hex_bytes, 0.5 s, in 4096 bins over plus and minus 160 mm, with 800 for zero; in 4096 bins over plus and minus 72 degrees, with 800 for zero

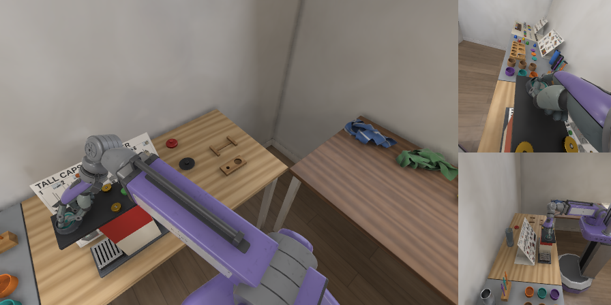R -403 593 277, 6 96 -27, -97 0 -23, 0, tips 33 78 94, 29 111 115, 6 29 74, -8 26 69, -19 29 65. Base. Camera 894, 0 75 66, 100 0 0

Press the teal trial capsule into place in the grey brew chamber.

80E8097ED82B7FD80BFFF800800800800800800800800800800800800800800800800800800
